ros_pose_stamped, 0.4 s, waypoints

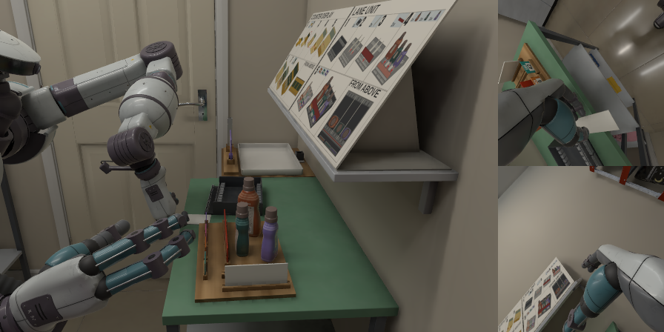R 544 -509 291, 71 68 17, 60 -71 36, 119, tips 21 -14 152, 30 130 154, 6 130 155. L 571 -16 64, 38 72 -58, -24 68 69, 24, tips 21 -35 153, 30 -80 154, 6 -80 154. Camera 602 -948 548, 18 92 -36, 98 -18 2
right_pose: {position: {x: 0.5438, y: -0.5094, z: 0.2912}, orientation: {x: -0.543, y: -0.346, z: -0.750, w: 0.151}}
right_gripper: {position: 0.1190}
right_thumb: {thumb_x: 0.0213, thumb_y: -0.0135, thumb_z: 0.1519}
right_index: {index_x: 0.0300, index_y: 0.1296, index_z: 0.1536}
right_middle: {middle_x: 0.0057, middle_y: 0.1302, middle_z: 0.1545}
left_pose: {position: {x: 0.5706, y: -0.0160, z: 0.0638}, orientation: {x: -0.034, y: 0.888, z: 0.398, w: 0.229}}
left_gripper: {position: 0.0245}
left_thumb: {thumb_x: 0.0212, thumb_y: -0.0352, thumb_z: 0.1531}
left_index: {index_x: 0.0302, index_y: -0.0798, index_z: 0.1543}
left_middle: {middle_x: 0.0059, middle_y: -0.0804, middle_z: 0.1542}

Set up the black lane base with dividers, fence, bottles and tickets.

right_pose: {position: {x: 0.5435, y: -0.5094, z: 0.2913}, orientation: {x: -0.543, y: -0.346, z: -0.750, w: 0.151}}
left_pose: {position: {x: 0.5374, y: -0.0252, z: 0.0451}, orientation: {x: 0.136, y: 0.799, z: 0.531, w: 0.247}}
left_thumb: {thumb_x: 0.0211, thumb_y: -0.0347, thumb_z: 0.1530}
left_middle: {middle_x: 0.0059, middle_y: -0.0799, middle_z: 0.1543}
